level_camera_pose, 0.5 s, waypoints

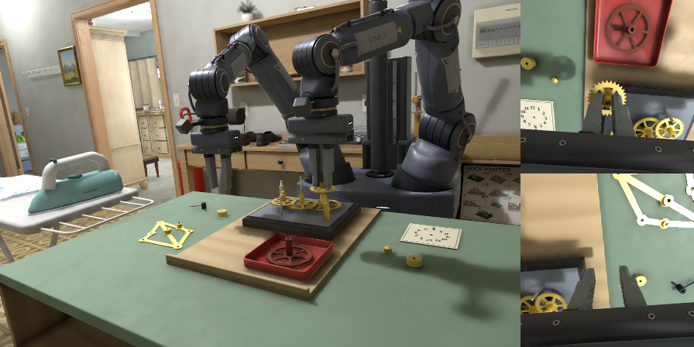R -108 200 808, 1 100 0, -85 0 53, 30. L 104 173 661, 0 100 0, -85 0 53, 11. Base. Camera 311, -2 22 97, 100 8 0
R473550452501600500415500553030 L526543415500600500415500553011 B500500500

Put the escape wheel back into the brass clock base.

R442562450500600500415500553030 L509540442500600500415500553000
